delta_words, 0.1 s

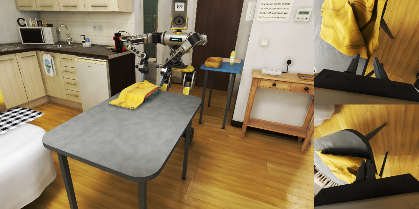R -113 489 1585, -5 87 -50, 40 47 79, 4. L 39 501 1527, -37 80 -48, 28 59 76, 40. Base. Camera 545, 1 41 91, 100 -2 0

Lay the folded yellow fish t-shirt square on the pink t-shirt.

R right 0 open 2 L left 1 down 7 near 1 tipaway 2 tipright 1 B500500500
